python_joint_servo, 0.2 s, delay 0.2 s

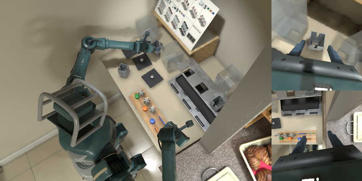R joints 147 62 -119 125 -77 78 49, 408 -238 332, 42 6 -90, 17 -99 1, 72. L joints 95 51 -117 78 -127 41 68, 660 402 107, 68 20 -71, 27 -96 -1, 78. Torso joints 359. Base. Camera 183 -412 1392, 14 41 -90, 85 -51 -11
right.servo_j([2.560, 1.078, -2.079, 2.179, -1.338, 1.367, 0.854])
right.gripper.move(0.072)
left.servo_j([1.660, 0.897, -2.042, 1.369, -2.210, 0.710, 1.185])
left.gripper.move(0.078)
torso.move(0.359)
base.move(0.000, 0.000, 0.000)

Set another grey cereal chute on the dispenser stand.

right.servo_j([2.561, 1.078, -2.079, 2.180, -1.338, 1.367, 0.854])
left.servo_j([1.565, 0.793, -2.030, 1.154, -2.148, 0.607, 1.117])
